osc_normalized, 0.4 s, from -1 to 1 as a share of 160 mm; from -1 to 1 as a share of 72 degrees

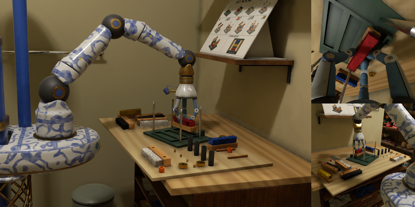R 587 18 85, -2 -11 -99, 94 34 -5, 24, tips 0 -26 147, 12 11 144, -13 11 144. Base. Camera 73 -1382 445, 26 95 -20, 97 -26 3

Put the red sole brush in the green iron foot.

[0.002, 0.002, -0.018, 0.001, 0.007, 0.003, 0.87, 0.000, 0.000, 0.000, 0.000, 0.000, 0.000, 0.000, 0.000, 0.000, 0.000, 0.000, 0.000]
